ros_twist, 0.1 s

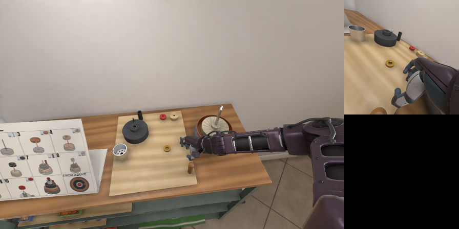R 460 -107 41, -10 34 -93, 96 29 0, 26, tips 13 12 90, 13 66 91, 5 36 63, -8 34 55, -18 33 50. Base. Camera 129 -13 665, 66 -8 -75, -13 -99 0

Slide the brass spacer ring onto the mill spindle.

twist: {linear: {x: 0.044, y: 0.046, z: 0.002}, angular: {x: 0.19, y: 0.06, z: -0.20}}
gripper: {position: 0.026}
thumb: {thumb_x: 0.000, thumb_y: 0.000, thumb_z: 0.000}
index: {index_x: 0.000, index_y: 0.000, index_z: 0.000}
middle: {middle_x: 0.000, middle_y: 0.000, middle_z: 0.000}
ring: {ring_x: 0.000, ring_y: 0.000, ring_z: 0.000}
little: {little_x: 0.000, little_y: 0.000, little_z: 0.000}
cmd_vel: {linear: {x: 0.000, y: 0.000}, angular: {z: 0.00}}
